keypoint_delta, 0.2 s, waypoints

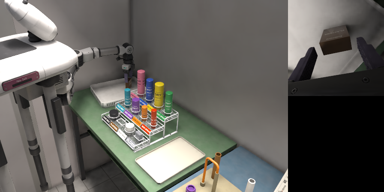R -101 875 1734, 1 100 1, 34 -1 94, 72. Base. Camera 958, 0 51 86, 100 -1 0

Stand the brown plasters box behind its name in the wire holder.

R500517500499500501499500501
